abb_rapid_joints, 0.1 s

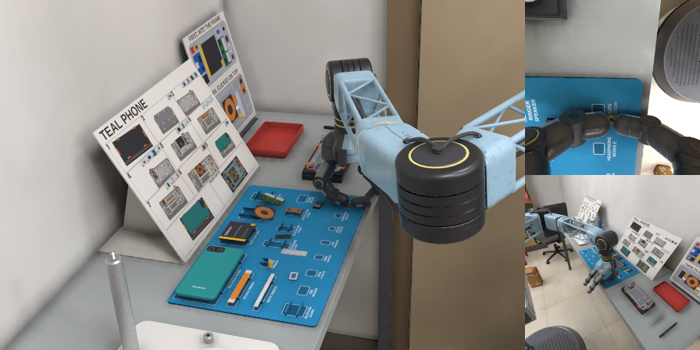R joints -61 94 -86 132 96 90 115, 532 -7 5, 0 0 -100, -100 10 0, 3, tips 0 -15 158, 30 121 160, 0 11 160, -30 122 159. Torso joints 551. Camera 318 1273 759, 27 -85 -46, -96 -27 -7
MoveAbsJ [-61.0,94.4,-86.1,131.6,95.9,89.9,114.7], vmax, fine, tool0;
g_MoveTo 2.8;
Set_thumb [0.0,-15.0,157.9];
Set_index [30.3,121.1,159.8];
Set_middle [0.0,11.1,160.2];
Set_ring [-30.3,121.6,159.1];
Set_torso [551.2];

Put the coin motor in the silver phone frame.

MoveAbsJ [-61.0,93.9,-86.6,131.7,95.3,90.0,114.6], vmax, fine, tool0;
g_MoveTo 0.1;
Set_thumb [0.0,-13.7,157.2];
Set_index [30.3,120.4,160.4];
Set_middle [0.0,10.1,159.5];
Set_ring [-30.3,120.6,160.2];
